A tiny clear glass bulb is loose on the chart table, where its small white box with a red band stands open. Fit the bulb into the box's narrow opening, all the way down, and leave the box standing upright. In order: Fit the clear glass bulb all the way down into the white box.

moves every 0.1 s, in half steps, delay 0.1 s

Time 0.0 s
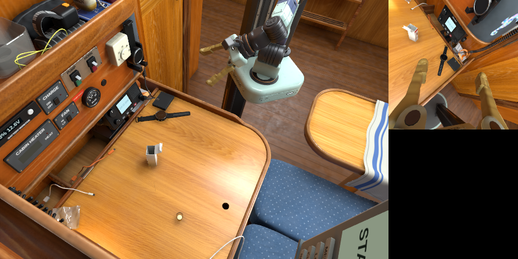C555 R514639405423564503483474595100e581596449

hold
R500506500
R500518500e500518500
R500534500e500536500
R500546500e500544500
R500550500e500542500
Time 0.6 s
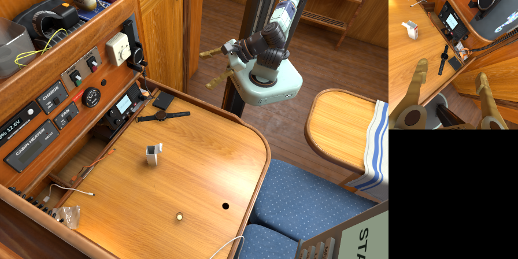C555 R514645405423564503483474595100e581600449

R500546500e500542500
R500544500e500542500
R500542500e500542500
R500538500e500542500
R500526500e501540501
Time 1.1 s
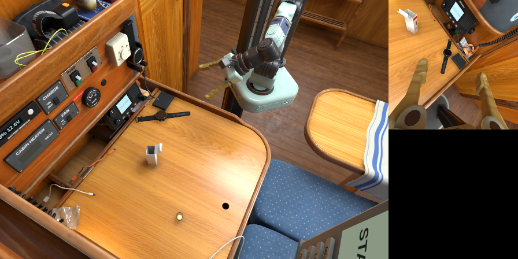C555 R514657405423564503483474595100e581611449

hold
hold
hold
hold
hold
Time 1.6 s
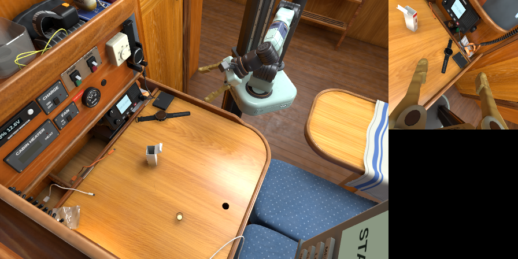C555 R514659405423564503483474595100e581616449

R497506479497496503470
R492512453493490504500
R490518427491484505500
R488520410487478507500
R487522400486476508500
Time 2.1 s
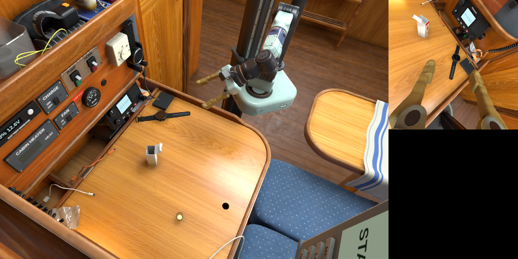C555 R512662394421561494476478595070e579616445

R484524398484476509500
R485526396484474509500
R487524395484474509500
R488524396484474509500
R485524396483474508500
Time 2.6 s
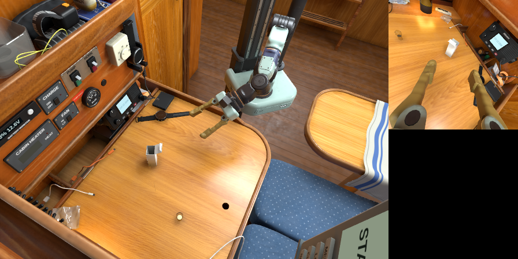C555 R508668367420552469457488590070e573617430

R485522396483474508500
R485522396484474509500
R488522396484474509500
R488522396484474509500
R488520396483474511500
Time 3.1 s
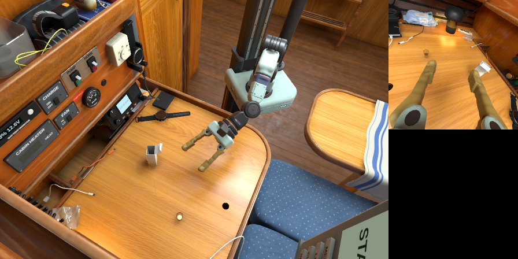C555 R505675339426541446439495579070e566625414

R487518398484474509500
R488516402484474509500
R489514412486478508500
R492510433488482505500
R496506457493488504500
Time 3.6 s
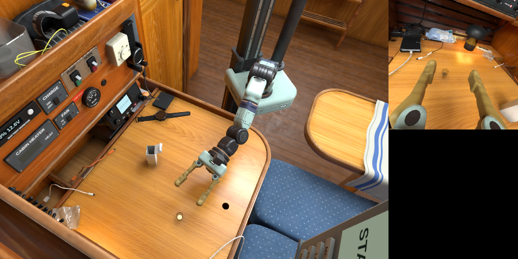C555 R502680314437527428425499566070e559640400

R497502479
hold
hold
hold
R492518491499500501478
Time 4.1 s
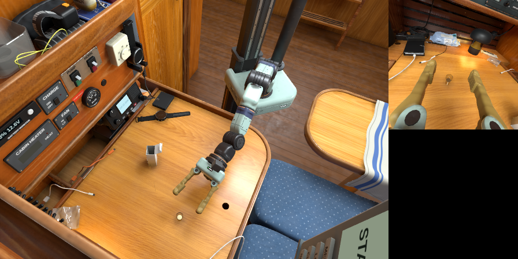C555 R501681310439525425422500563070e557646397

R484540480
R478550474
R480546475
R486536483
R492524488
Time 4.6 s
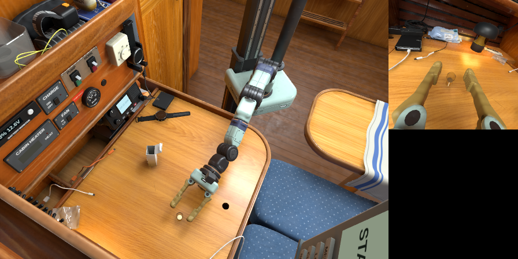C555 R497691305439524425422500563048e554658393

R495514491
R496510496500498500500
R497504497
hold
hold
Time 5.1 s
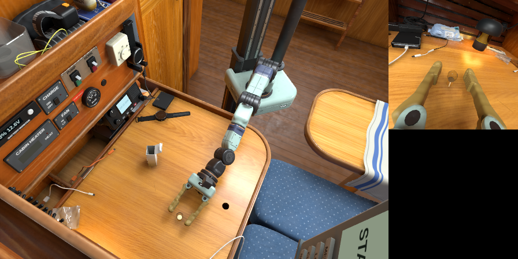C555 R496694304440524424422500562048e553666392

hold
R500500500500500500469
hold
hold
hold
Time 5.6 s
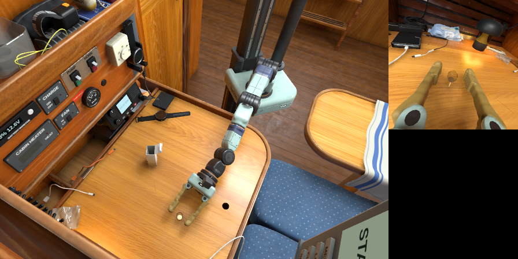C555 R496694304440524424422500562042e553666392

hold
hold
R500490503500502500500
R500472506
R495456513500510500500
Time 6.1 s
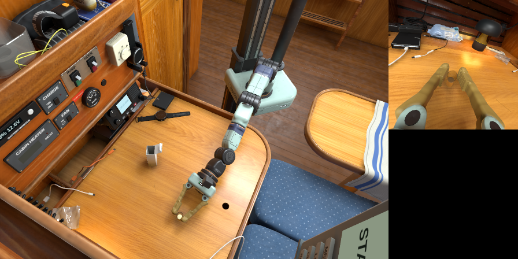C555 R496692304439524425422500563020e553665392

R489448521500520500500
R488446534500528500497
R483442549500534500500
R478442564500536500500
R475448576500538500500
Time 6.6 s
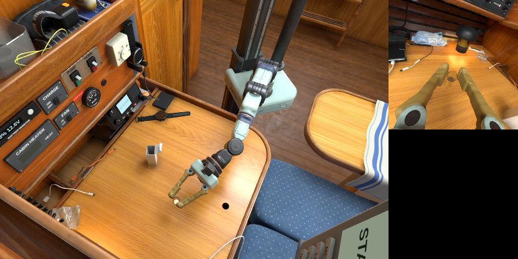C555 R492678313424524440438500578021e557654394

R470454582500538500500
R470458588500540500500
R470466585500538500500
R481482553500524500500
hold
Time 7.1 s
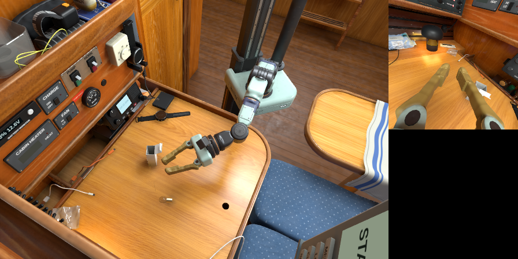C555 R485667334409525467466500594017e559642398

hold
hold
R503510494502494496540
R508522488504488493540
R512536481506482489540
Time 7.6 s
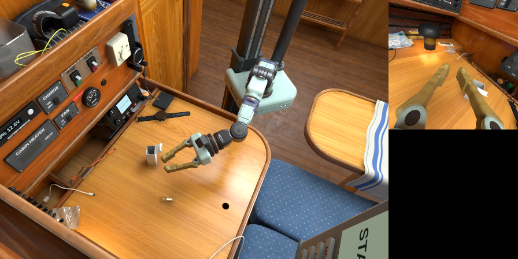C555 R485668334410527466465500594017e559642399

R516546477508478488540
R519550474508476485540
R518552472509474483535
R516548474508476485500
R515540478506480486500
